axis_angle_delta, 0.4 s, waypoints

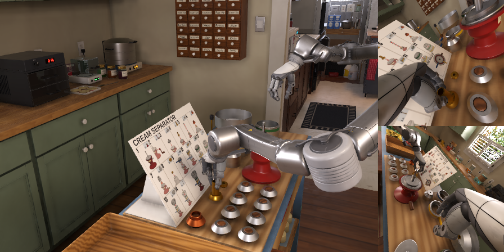R 522 -188 267, 0 0 -100, 76 65 0, 30, tips 15 28 134, 26 74 135, 7 74 136, -11 43 71. L 641 282 73, 0 1 -100, -65 76 1, 16, tips 16 -35 133, 25 -67 135, 7 -67 135, -11 -44 66. Base. Camera 267 1254 679, 41 -84 -35, -90 -43 -2

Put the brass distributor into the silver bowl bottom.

right position: -0.1 0.0 0.0; gripper: 3.0; thumb: 0.0 0.0 0.0; index: 0.0 0.0 0.0; middle: 0.0 0.1 -0.1; ring: 0.0 0.0 -0.1
left position: -1.2 -2.7 7.5; rotation: -0.93 0.25 0.28 0.8; gripper: 0.2; thumb: 0.2 -2.6 -1.0; index: -0.1 1.3 -0.5; middle: -0.2 1.5 -0.7; ring: 0.0 -0.1 -0.5
base: 0.0 0.0 0.0
